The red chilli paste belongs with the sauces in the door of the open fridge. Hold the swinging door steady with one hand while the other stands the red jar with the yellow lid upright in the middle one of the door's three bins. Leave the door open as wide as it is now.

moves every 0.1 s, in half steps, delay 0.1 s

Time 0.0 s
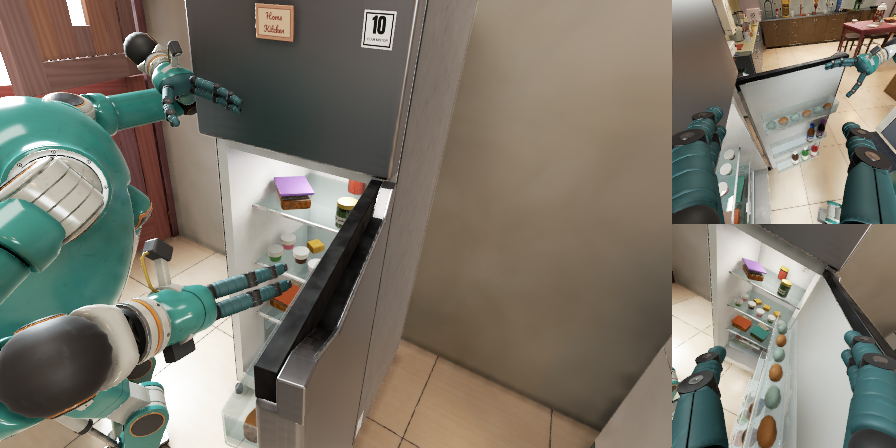C529 R472581347532537587589457486126t500425646i512574647m488574647e385593292 L434543440575541447439511422126t500575645i512426647m488426647e386558536

hold
E505490
E518465
E533436
E543418
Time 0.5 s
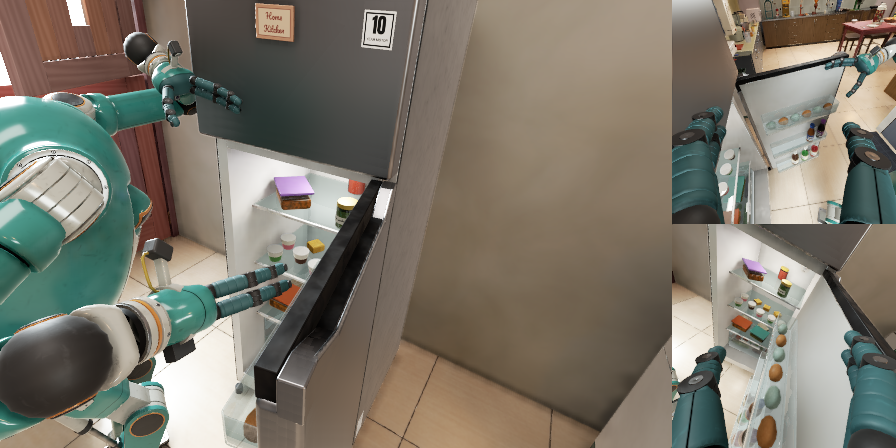C529 R472581347532537587589457486126t500425646i512574647m488574647e385593292 L434543440575541447439511422126t500575645i512426647m488426647e386558536

E541422
E528447
hold
hold
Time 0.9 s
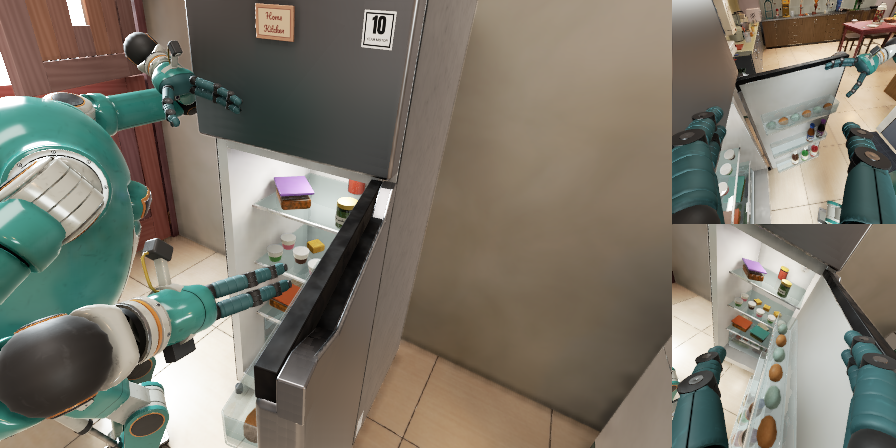C529 R472581347532537587589457486126t500425646i512574647m488574647e385593292 L434543440575541447439511422126t500575645i512426647m488426647e386558536

hold
hold
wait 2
R503506514500498496500t500504500i500496500m500496500
R506514530498494489500t500512500i500488500m500488500
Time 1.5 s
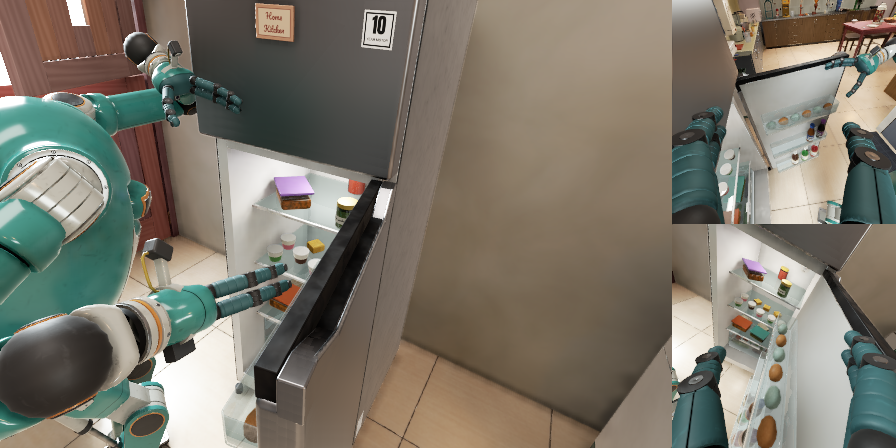C529 R472581347532537587589457486126t500425646i512574647m488574647e385593292 L434543440575541447439511422126t500575645i512426647m488426647e386558536

R510524548497490480500
R514530565496486475500t500510499i500490499m500490499
R516534577496484471500t500507499i500490499m500490499
R518538584497484469500t500506500i500496500m500496500
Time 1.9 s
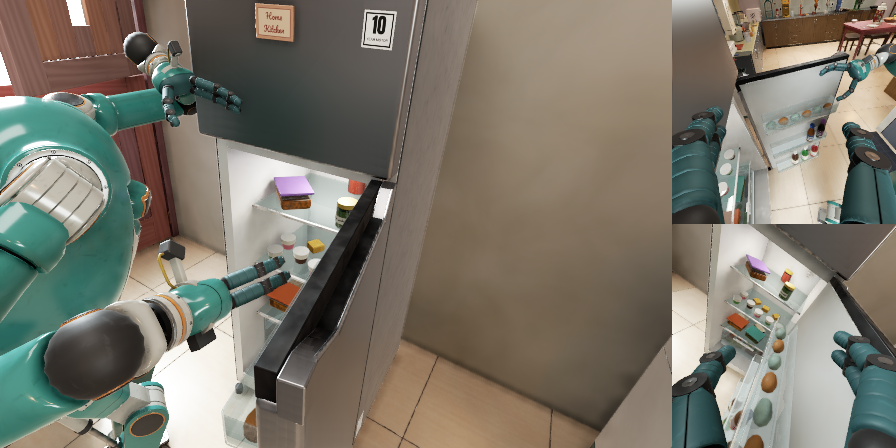C529 R474586357530534589583445493107t500437646i512561647m488561647e390599294 L434543440575541447439511422126t500575645i512426647m488426647e386558536

R517540585496484466500t500506500i500495500m500495500
R517538585496484466500t500501501
R517536587495484468500t500506502i500489501m500489501
R517536587495484468500t500502500i500498500m500498500
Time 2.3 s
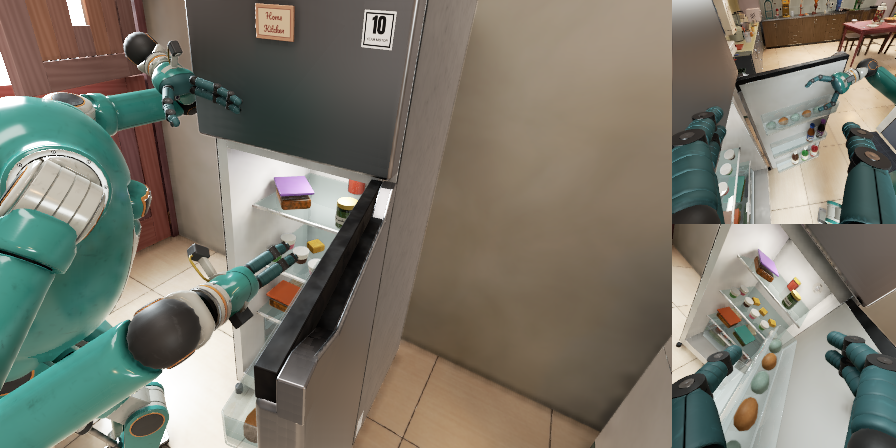C529 R478594376527530591567426504093t500444646i512554647m488554647e398611299 L434543440575541447439511422126t500575645i512426647m488426647e386558536

R517534587493484467500t500503499
R514534588493486467500t500507500i500495500m500495500
R512532588491486467500t500500499i500501500m500501500
R512530588491486467500i500502500m500502500
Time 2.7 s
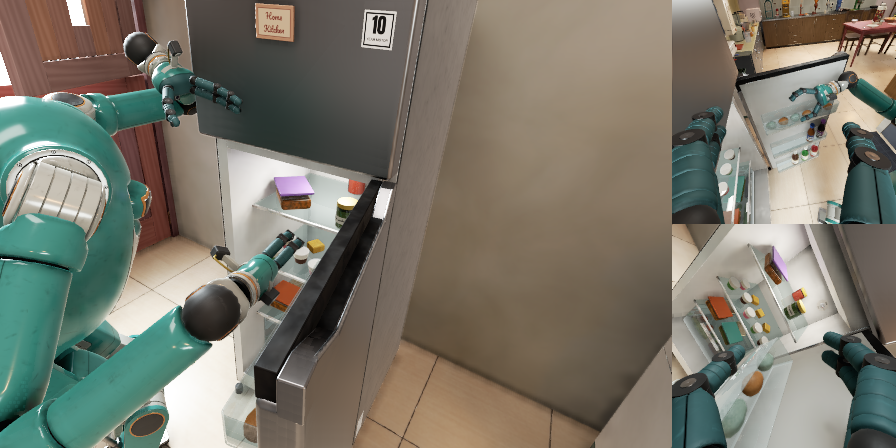C529 R481602395523528593546413515085t500448646i512550647m488550647e409619306 L434543440575541447439511422126t500575645i512426647m488426647e386558536

R510528587491488467500
R508526586491490467500
R505522585489490466500
R503518582489492466500
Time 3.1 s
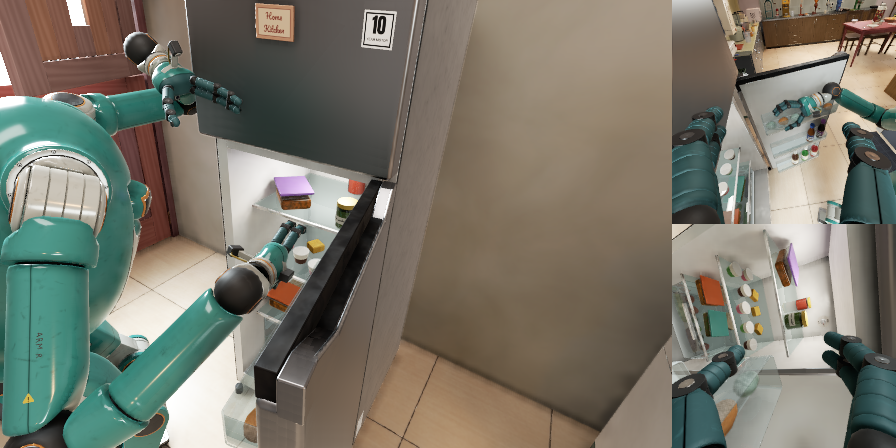C529 R483608417521529593518405525088t500447645i512552647m488552647e423625316 L434543440575541447439511422126t500575645i512426647m488426647e386558536

R505516579487494465500
R504512576487496465500
R503508572487496467500
R503506567485496467500e540518558
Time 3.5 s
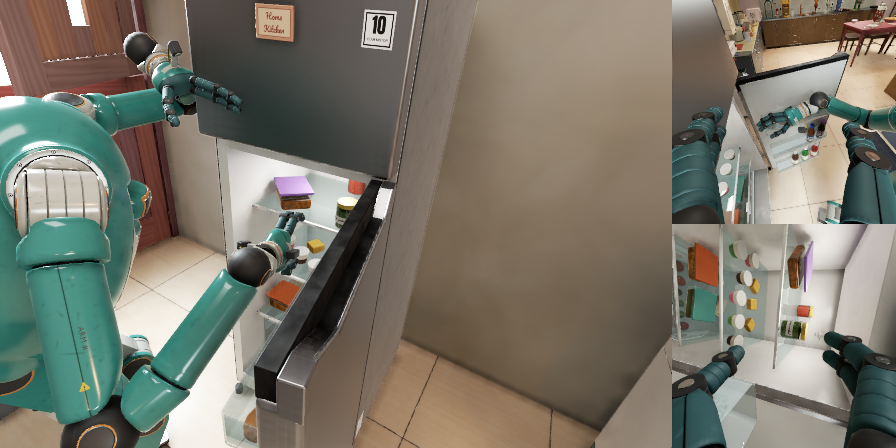C529 R484611432524531592495406533088t500447645i512552647m488552647e431628323 L434543440575541447439511422126t500575645i512426647m488426647e386558536

R502504563485498467500
R500500562485500467500
R500496558485500467500
R499494555483500466500
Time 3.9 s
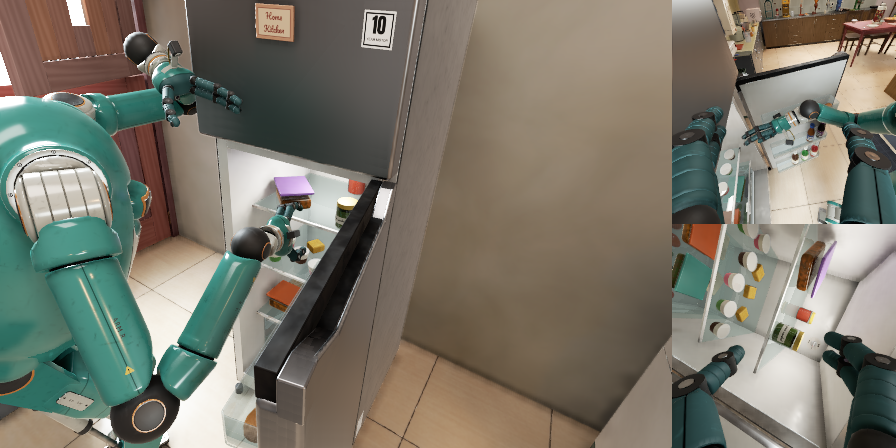C529 R484612446531534589471414543088t500447645i512552647m488552647e439631336 L434543440575541447439511422126t500575645i512426647m488426647e386558536

R499494553482502468500
R498490551484502468500
R495490547484502468500
R494488545483502466500e520504561
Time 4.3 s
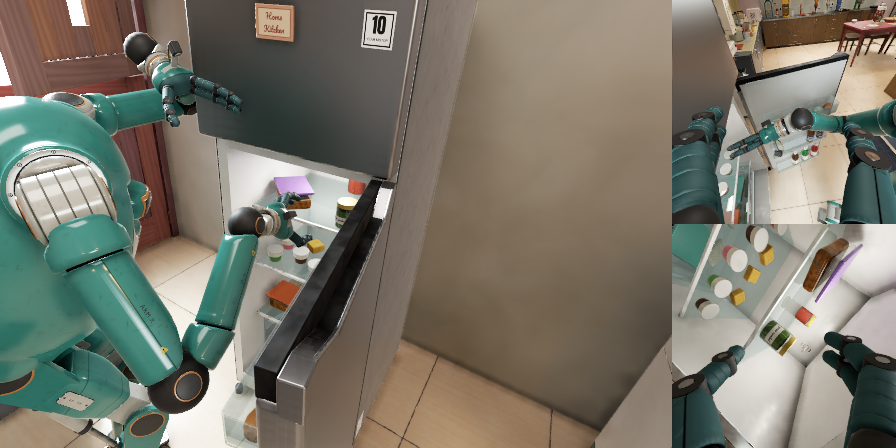C529 R484610459541536584450432554088t500447645i512552647m488552647e448633351 L434543440575541447439511422126t500575645i512426647m488426647e386558536

R494488545483502466500
R494488545482504468500
R494486545482504468500
R492486544484502468500
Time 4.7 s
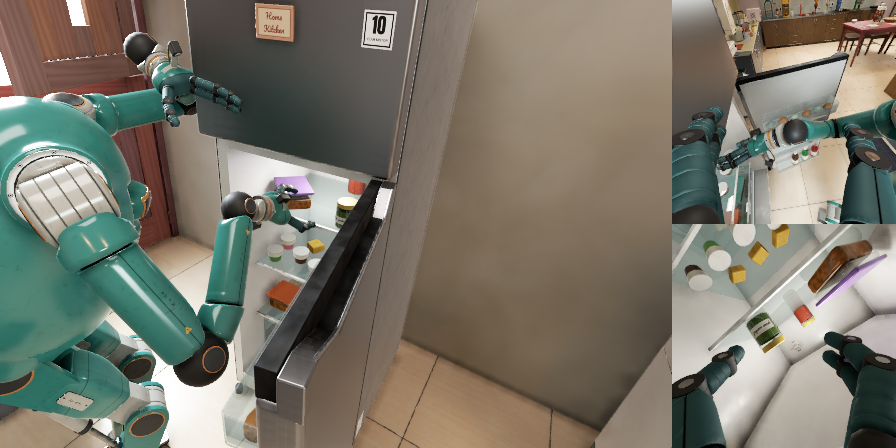C529 R483608468552535578437454562088t500447645i512552647m488552647e452632364 L434543440575541447439511422126t500575645i512426647m488426647e386558536

R493486542484502468500
R491486541484504468500
R492488538483504470500
R493488536485504473500
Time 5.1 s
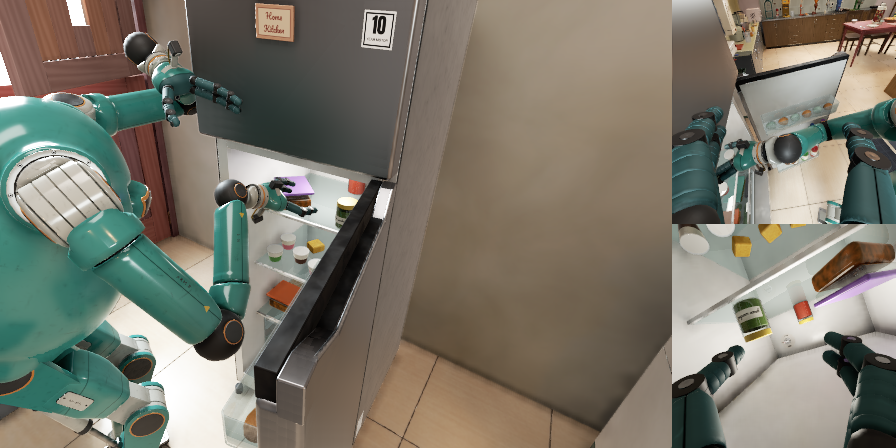C529 R482605476561531573430476568088t500447645i512552647m488552647e455630373 L434543440575541447439511422126t500575645i512426647m488426647e386558536

R493490530489502477500
R493492523492502482500
R496494518492502486500
R498496512493500489500
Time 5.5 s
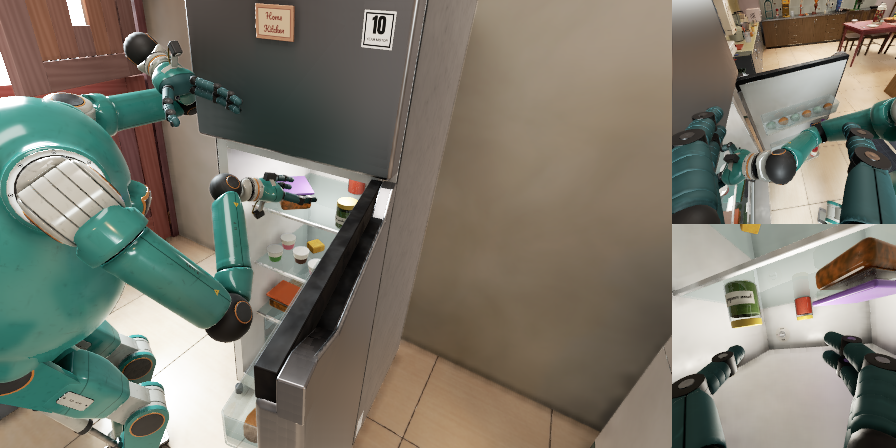C529 R480602483567526569429495571088t500447645i512552647m488552647e457628381 L434543440575541447439511422126t500575645i512426647m488426647e386558536

R500498506
hold
hold
hold
R500498500 L500498500
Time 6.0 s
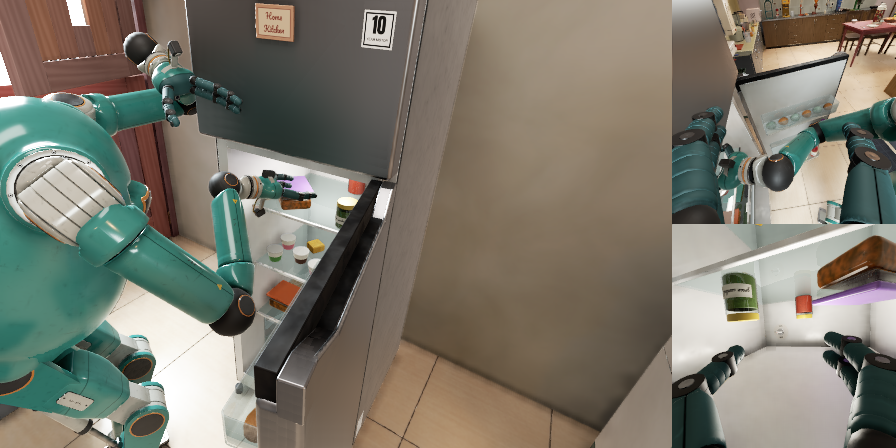C529 R480602484569524569429500571088t500447645i512552647m488552647e457627383 L434543440575541447439511422126t500575645i512426647m488426647e386558536

Re498508506
Re500514511 Le509500499
Re505518515 Le511504498
Re510518519 Le514502497
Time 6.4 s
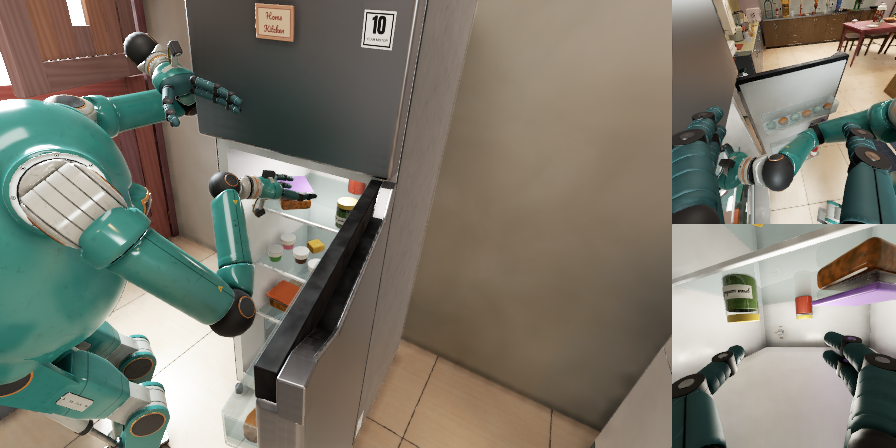C529 R480602484569525569429500571088t500447645i512552647m488552647e458629385 L434543440575541447439511422126t500575645i512426647m488426647e387558535

Re511520521 Le516504497
Re512522524 L500496500e517504496
Re512524526 Le517506494
Re513526528 Le517506494
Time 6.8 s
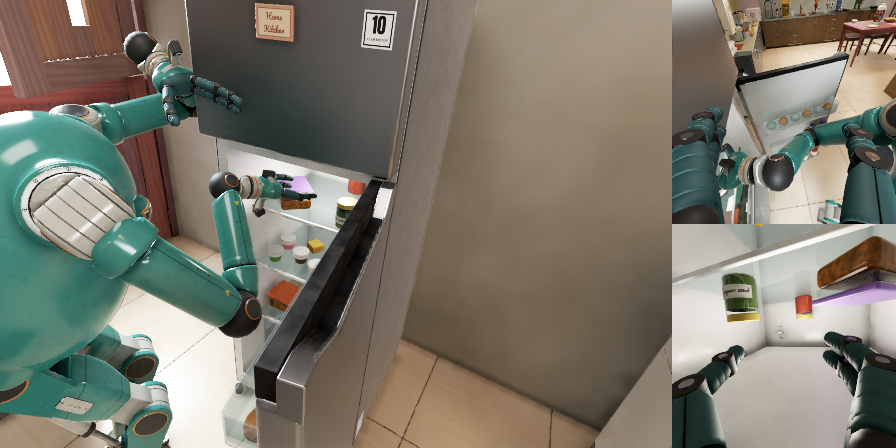C529 R480602484569525568429500571088t500447645i512552647m488552647e460634390 L434543441575541447439511422126t500575645i512426647m488426647e391560535

Re513526533 Le515508493
Re515526533 L500498500e515508493
Re515526533 Le514510490
Re513524535 Le514510490
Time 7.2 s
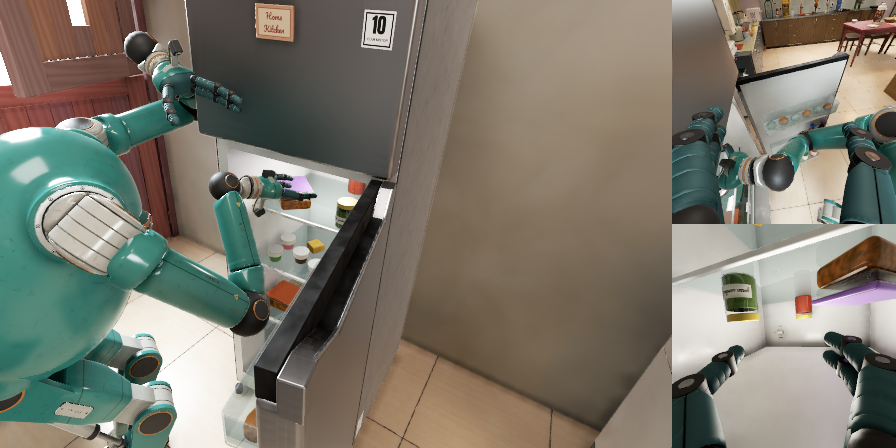C529 R480602484569524568429500571088t500447645i512552647m488552647e463640397 L434542440574541447438511422126t500575645i512426647m488426647e394562533

Re513522533 Le512510492
R498500499e512520532 L502498501e510510491
Re512520532 Le510510491
Re512518532 Le508510490
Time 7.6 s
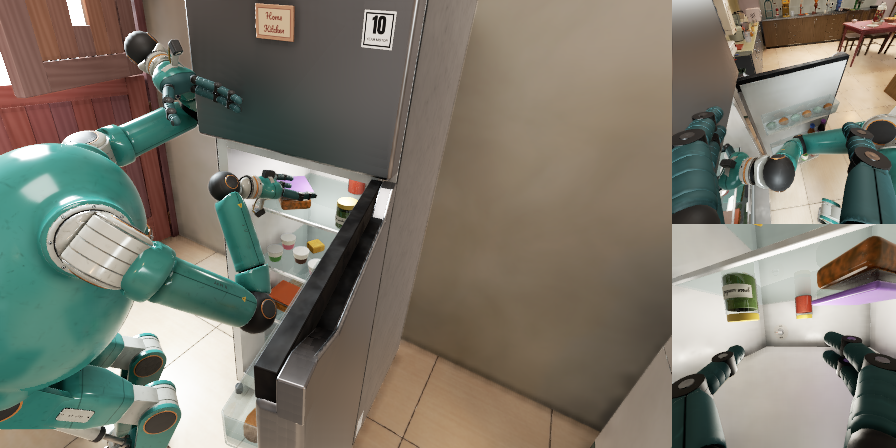C529 R480602484569524568430500571088t500447645i512552647m488552647e465643402 L434542440574541447438511422126t500575645i512426647m488426647e396563532

Re512516532 Le508510490
R500500500e512514532 Le508510490
Re512514532 Le508512490
Re512514532 Le506512489
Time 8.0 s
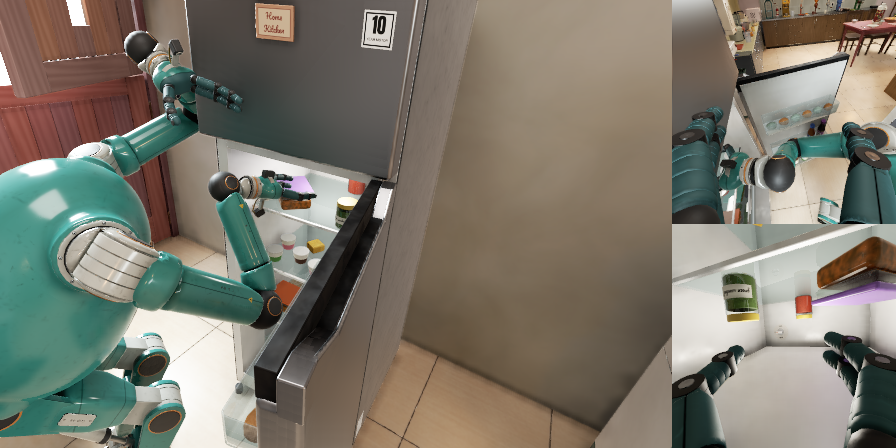C529 R480602484569524568430500571088t500447645i512552647m488552647e467647409 L434542440574541447438511422126t500575645i512426647m488426647e398566530

Re512512532 Le506512489
R500502500e512512532 Le506512489
Re510510529 Le506512489
Re508508524 L502502501e505510491
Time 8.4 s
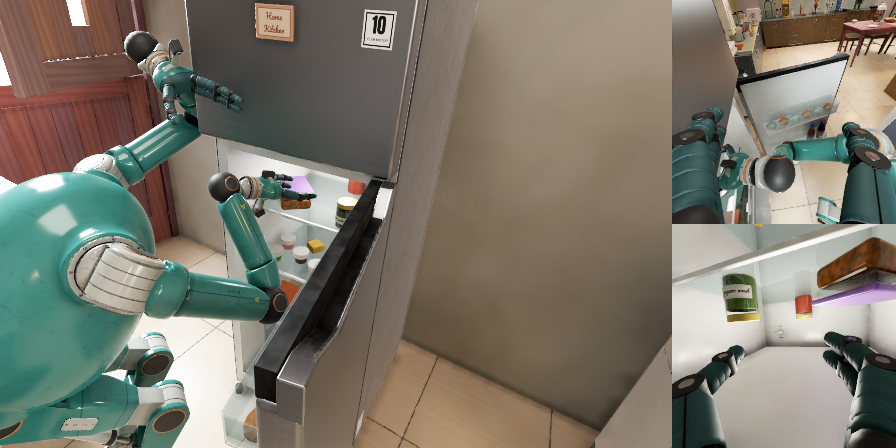C529 R480602484569524568430500571088t500447645i512552647m488552647e470650416 L434542440574541447438511422126t500575645i512426647m488426647e399568527

Re506506519 Le505508493
R500502500498500499500e504506512 Le502506494
Re505504508
hold
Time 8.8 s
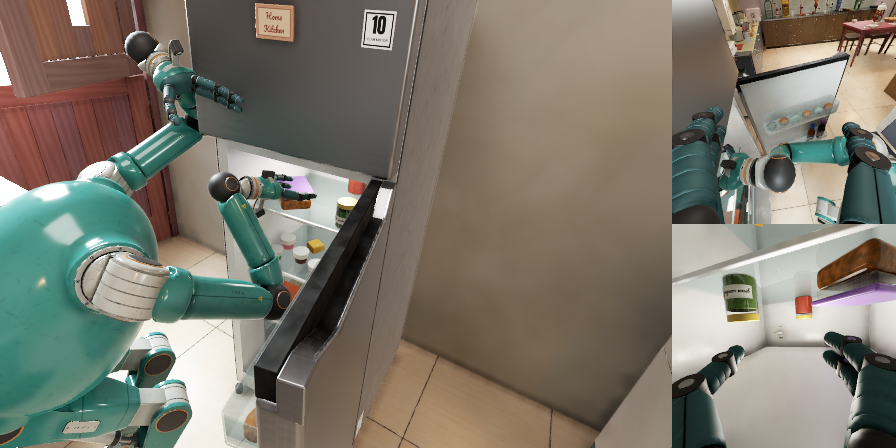C529 R480602484569524568430500571088t500447645i512552647m488552647e471651421 L434542440574541447438511422126t500575645i512426647m488426647e400570526

hold
hold
L500502500500498500500
L502502501
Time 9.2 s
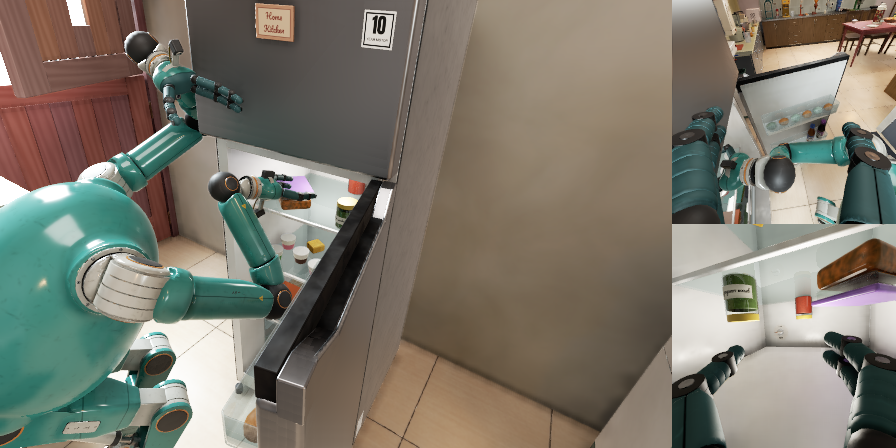C529 R480602484569524568430500571088t500447645i512552647m488552647e471651421 L434543440574541447438511422126t500575645i512426647m488426647e400570526

hold
E500514
hold
hold
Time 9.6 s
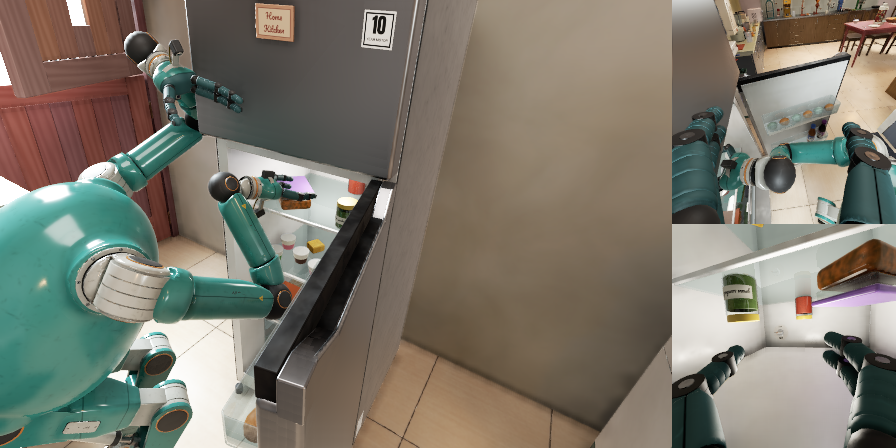C529 R480602484569524568430500571088t500447645i512552647m488552647e471651421 L434543440575541447439511422126t500575645i512426647m488426647e400570526

hold
hold
hold
R508502512501494503500 Lt500497500i500503500m500503500
R516500525500488504500 Lt500489500i500511500m500511500
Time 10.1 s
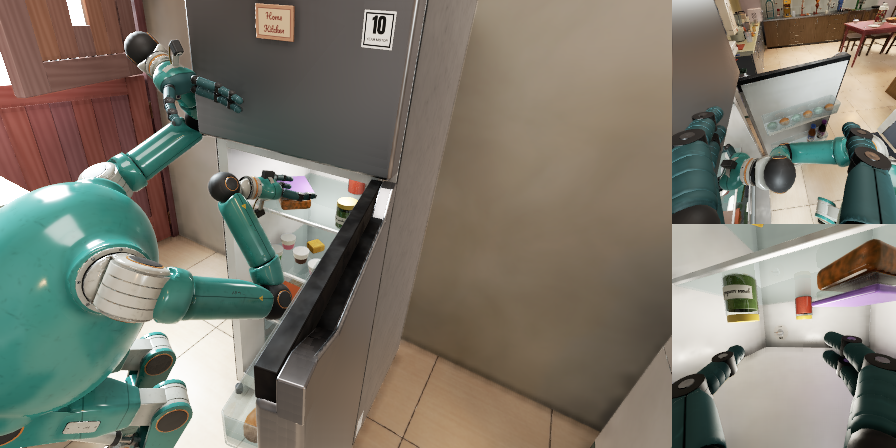C529 R480602484569524568430500571088t500447645i512552647m488552647e471651421 L434543440575541447439511422126t500575645i512426647m488426647e400570526

R528500540502482507500 Lt500488500i500512500m500512500
R537500554501478509500 Lt500490500i500511500m500511500
R547504569502474507500 Lt500492500i500511500m500511500
R554506578504474506500 Lt500494500i500511500m500511500
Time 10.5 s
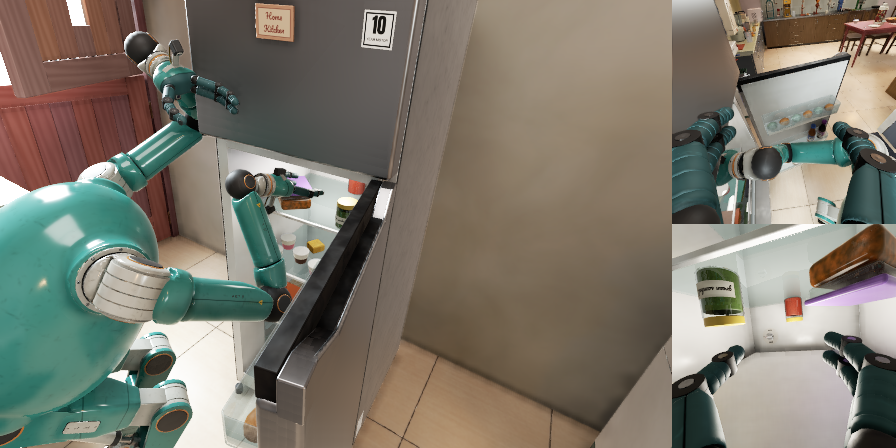C529 R485602493559527576422496562088t500447645i512552647m488552647e472652420 L434543440575541448439511422107t500563646i512439647m488439647e400570526

R557510581507480503500 Lt500494500i500511500m500511500
R559512582510486497500e498504506 Lt500494500i500511500m500511500
R557514581508490495500 Lt500493500i500511500m500511500
R557516583505494493500 Lt500492500i500504500m500504500
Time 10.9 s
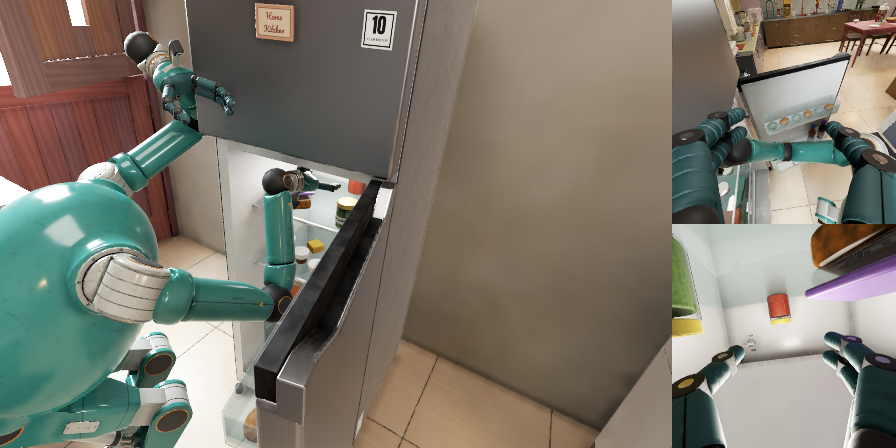C529 R497604510546525585413493549088t500447645i512552647m488552647e472652419 L434543440575541448439511422087t500555646i512452647m488452647e400570526

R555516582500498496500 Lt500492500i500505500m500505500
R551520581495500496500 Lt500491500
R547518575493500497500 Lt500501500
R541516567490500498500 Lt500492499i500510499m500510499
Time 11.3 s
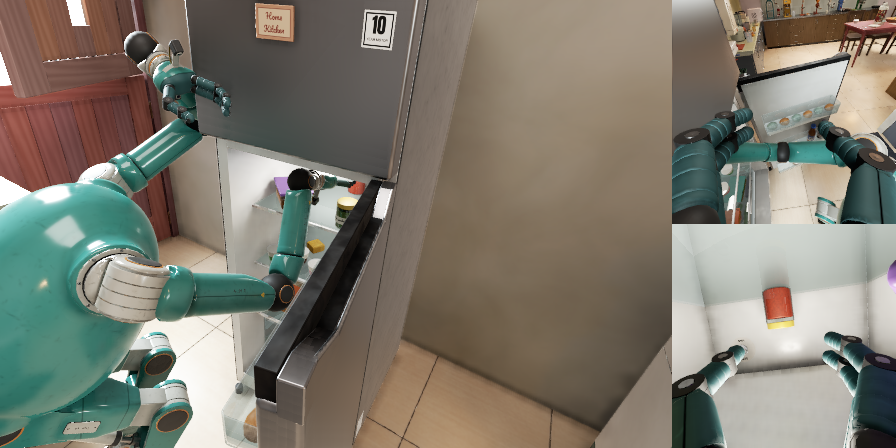C529 R509607527545524586412495547088t500447645i512552647m488552647e473646425 L434543440575541448439511422070t500546646i512459647m488459647e400570525

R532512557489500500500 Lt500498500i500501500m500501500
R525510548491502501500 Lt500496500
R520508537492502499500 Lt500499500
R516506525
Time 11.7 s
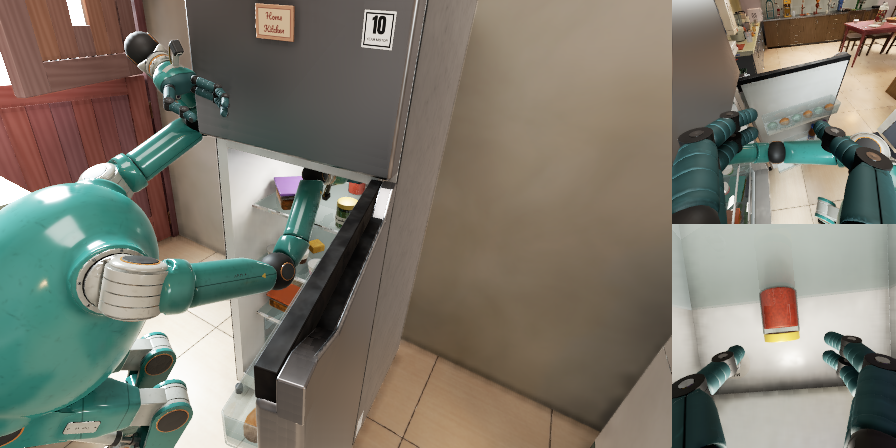C529 R517610540545530584412498548088t500447645i512552647m488552647e472635432 L434543440575541448439511422063t500542646i512462647m488462647e400570525

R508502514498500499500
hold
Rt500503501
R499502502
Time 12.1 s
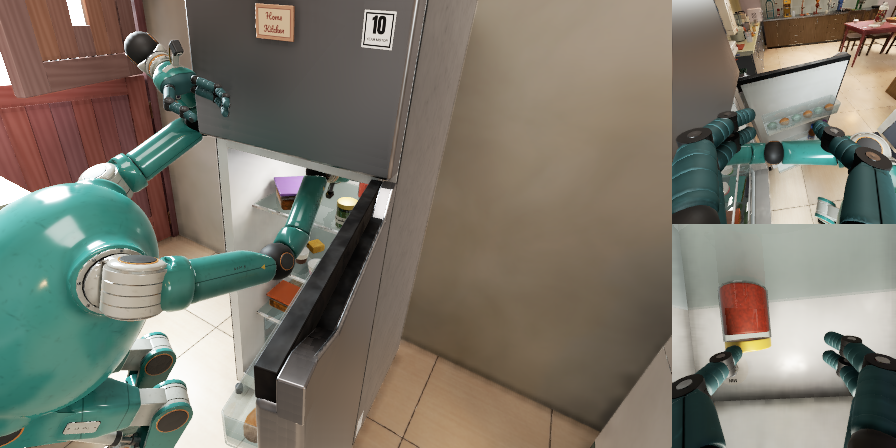C529 R520611543546532583413500549090t500445645i512552647m488552647e471631434 L434543440575541448439511422063t500541646i512461647m488461647e400570525

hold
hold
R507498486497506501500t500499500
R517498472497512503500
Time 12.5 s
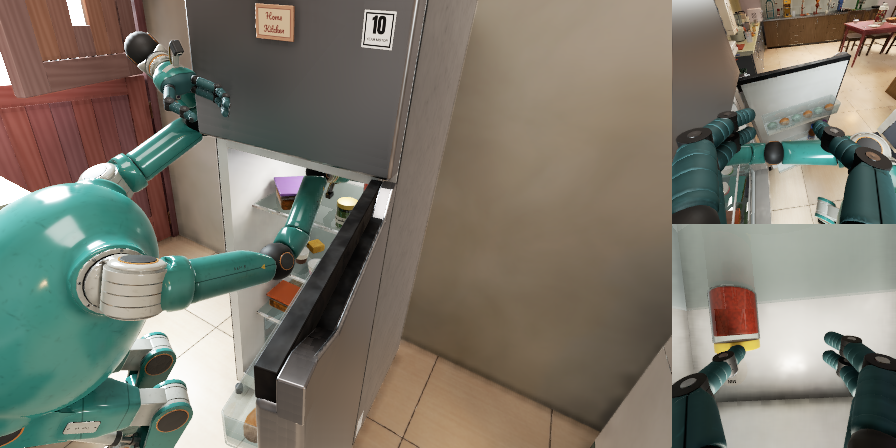C529 R520611543546532583412500548087t500448646i512552647m488552647e471631434 L434543440575541447439511422063t500541646i512461647m488461647e400570525

R535504468495516502500
R550510476495520502500
R553512496494520504500
R549512516497518503500
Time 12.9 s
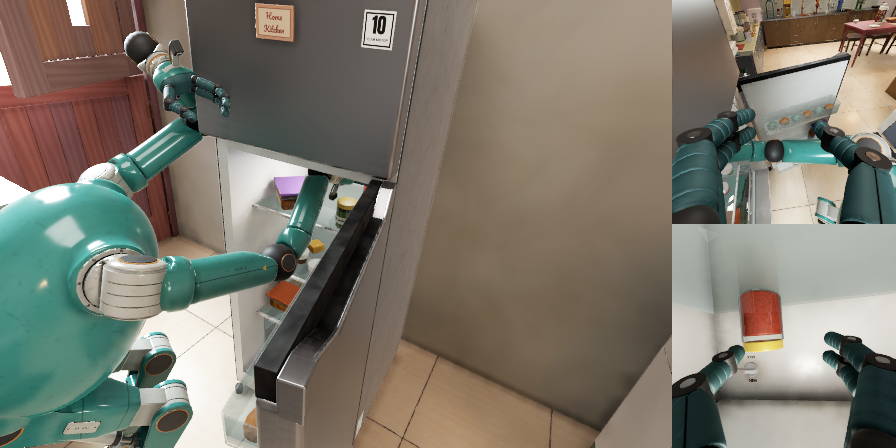C529 R528612537555536575420500560088t500447646i512552647m488552647e472628434 L434543440575541448439511422063t500541646i512461647m488461647e400570525

R540510530497514503500
R530510533497510501500
R521506529497508501500
R514506520
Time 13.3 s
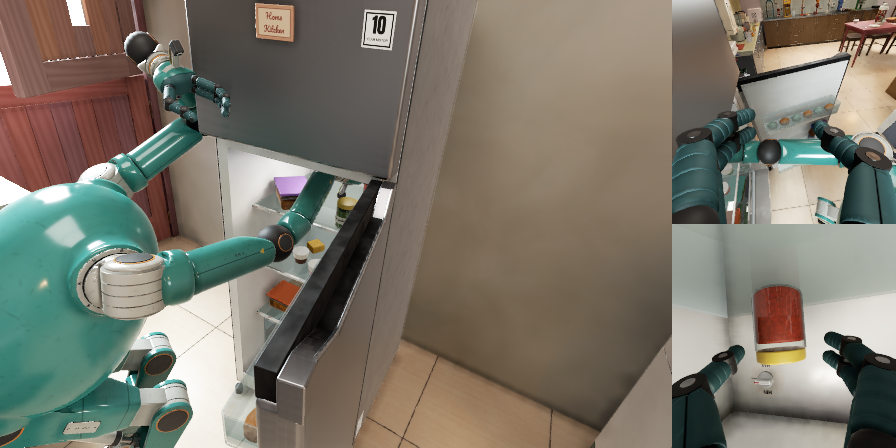C529 R536614542561538569425499566088t500447646i512552647m488552647e469619439 L434543440575541448439511422063t500541646i512461647m488461647e400570525

R507502511
R503502503500502500500
hold
hold
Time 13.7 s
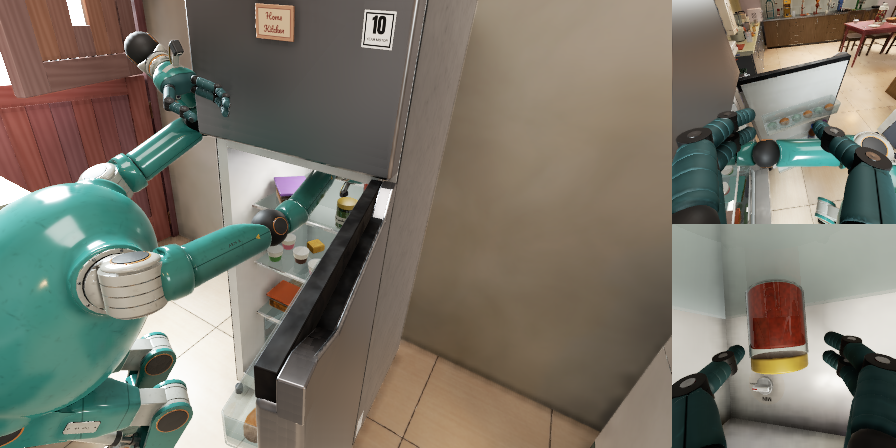C529 R538615545563539567427499568088t500447646i512552647m488552647e466611442 L434543440575541447439511422063t500541646i512461647m488461647e400570525

R507498498t500504500i500496500m500496500
R516498497t500505500
Ri500495500m500495500
Rt500503500i500495500m500495500
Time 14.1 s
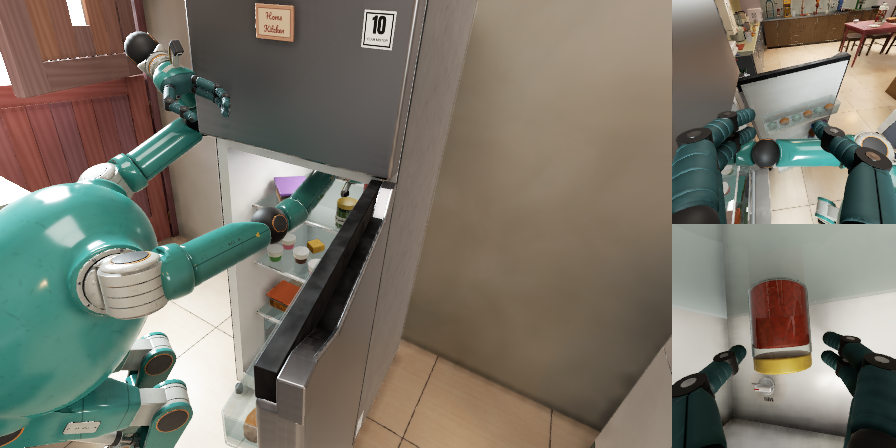C529 R540614544563539567427499568083t500450646i512549647m488549647e466609443 L434543440575541447439511422063t500541646i512461647m488461647e400570525

Ri500495500m500495500
Rt500502500i500495500m500495500
Rt500502500i500495500m500495500
Rt500503500i500495500m500495500
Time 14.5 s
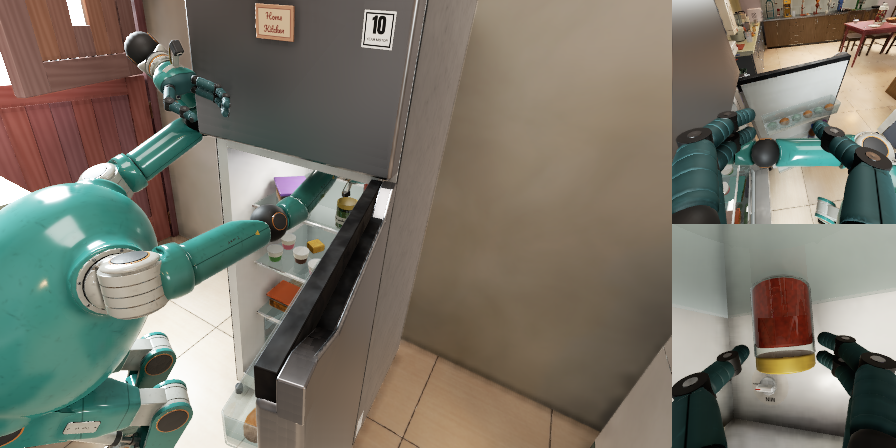C529 R540614544563539567427499568075t500452646i512544647m488544647e466609443 L434543440575541447439511422063t500541646i512461647m488461647e400570525

Rt500503500i500495500m500495500
Rt500504500i500495500m500495500
Rt500504500i500495500m500495500
R501498498t500505500i500501500m500499500
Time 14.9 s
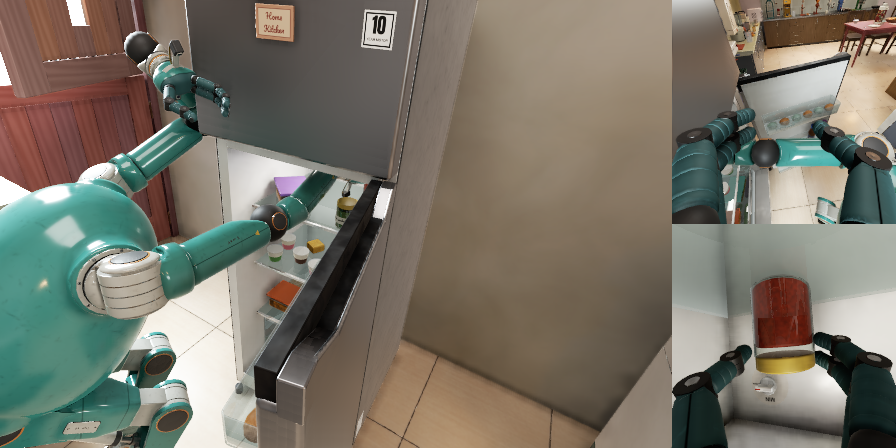C529 R540614544563539567427499568065t500456646i512539647m488538647e466609443 L434543441575541447439511422063t500541646i512461647m488461647e400570525

R498492493503500497500t500505500i500502500m500501500
R491484484507500492500t500505500i500502500
R469480474509504493500t500504499i500496499m500495499
R448476468507506494500t500514497i500487498m500486498
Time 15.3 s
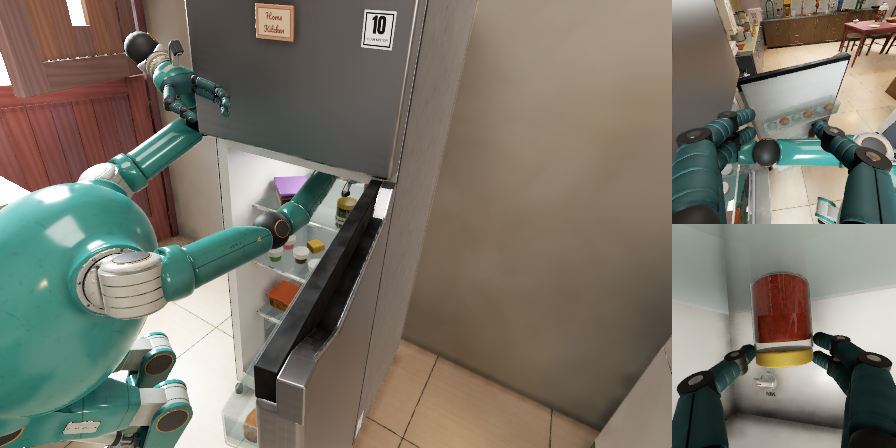C529 R539613543564536568427500568062t500461646i512540647m488539647e468615440 L434543441575541447439511422063t500541646i512461647m488461647e400570525

R434484460504502495500t500523494i500480496m500480496 L498500499
R432494453t500527492i500477495m500477495e502576473
R432500449500496500500t500522493i500480495m500480495
R448498463t500495505i500501503m500502503
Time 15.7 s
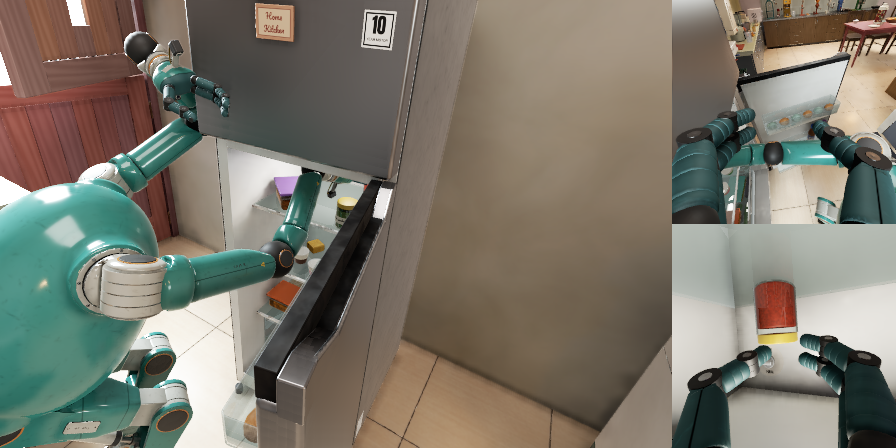C529 R526610535566531568428500570022t500482641i512521643m488520643e470632434 L434543440575541447439511422063t500541646i512461647m488461647e400570525

R477500483t500492507i500504505m500504505
R496502499500500500500t500493506i500503504m500504504
Rt500501502m500498501
R499500502t500503500i500496500m500496500
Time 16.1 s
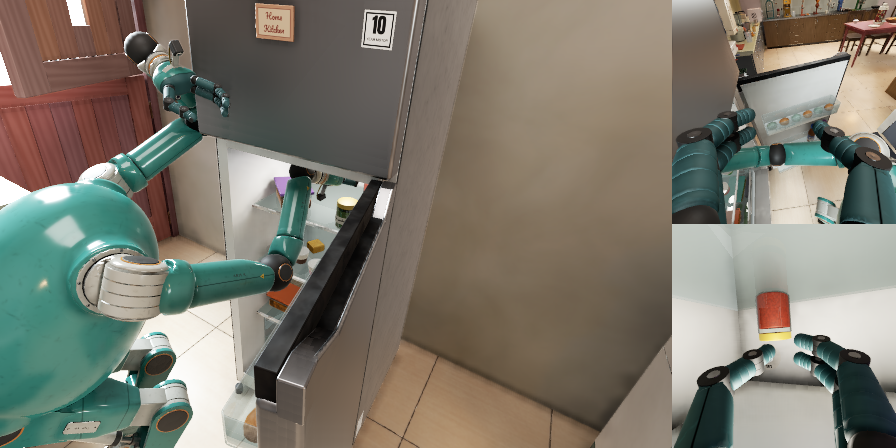C529 R520609530565531569427500569020t500482645i512519646m488518646e470638432 L434543440575541447439511422063t500541646i512461647m488461647e400570525

Rt500504500i500496500m500496500
R500500500t500504500i500496500m500496500
Rt500504500i500496500m500496500
Rt500504500i500496500m500496500
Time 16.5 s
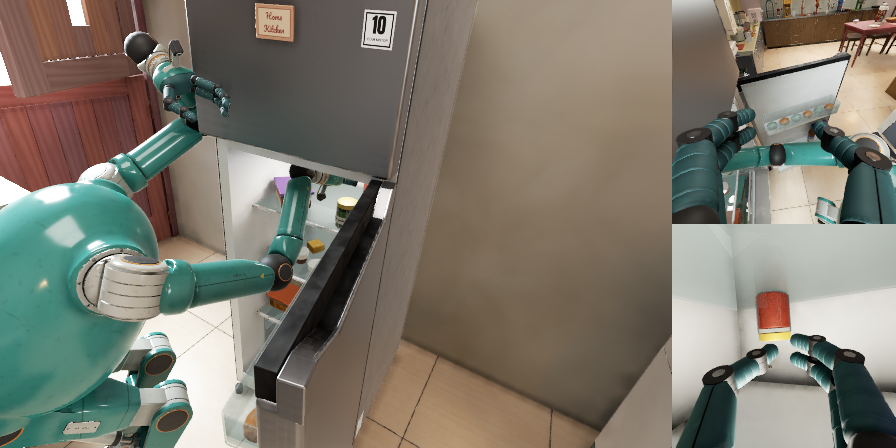C529 R519610530565531569427500569010t500486645i512514646m488513646e470638432 L434543440575541447439511422063t500541646i512461647m488461647e400570525

Rt500504500i500496500m500496500
Rt500504500i500496500m500496500
Rt500504500i500496500m500496500
R502500501t500490500i500508500m500509500
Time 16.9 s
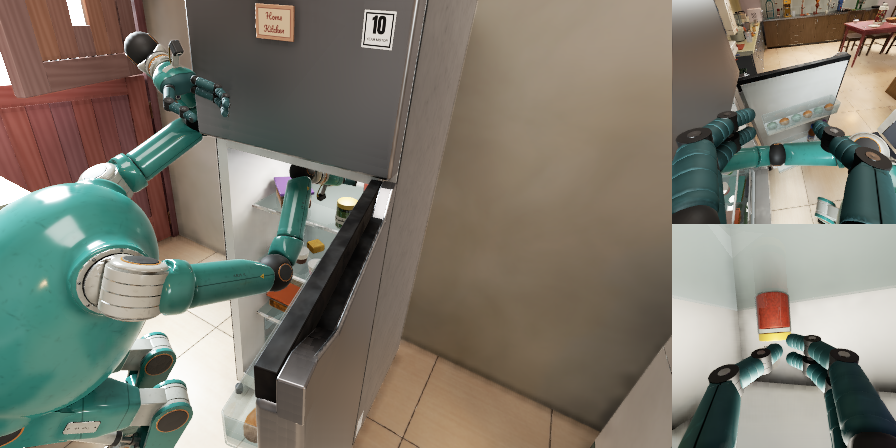C529 R519610530565531569427500569002t500490645i512510646m488509646e470638432 L434543440575541447439511422063t500541646i512461647m488461647e400570525

R507502503t500481500i500518500m500519500
R511502504500498500500t500475500i500522500m500522500
R513502505499496502500t500472500i500526500m500526500
R511502504t500474500i500527500m500527500
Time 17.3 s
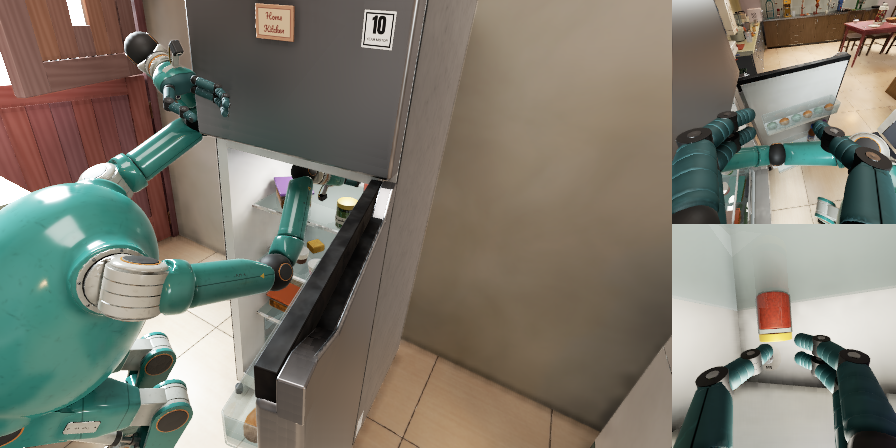C529 R521610530565531570427500568031t500475645i512523646m488523647e471637432 L434543440575541447439511422063t500541646i512461647m488461647e400570525

R511502504
R512502507498498499500
R512502507
R511502504499498502500
